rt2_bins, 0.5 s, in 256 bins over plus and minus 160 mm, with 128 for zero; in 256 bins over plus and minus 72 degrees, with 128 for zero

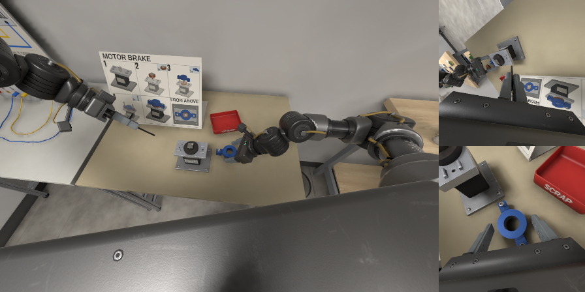R 425 -104 891, 33 55 -77, 86 -52 0, 80. L 466 214 1078, -9 -60 -80, 74 49 -45, 5. Base. Head -8 59. Camera 117 -10 1467, 51 -8 -86, -15 -99 0

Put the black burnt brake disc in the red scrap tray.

0 124 160 175 128 128 138 157 128 128 128 128 128 128 255 128 128 128 128 128
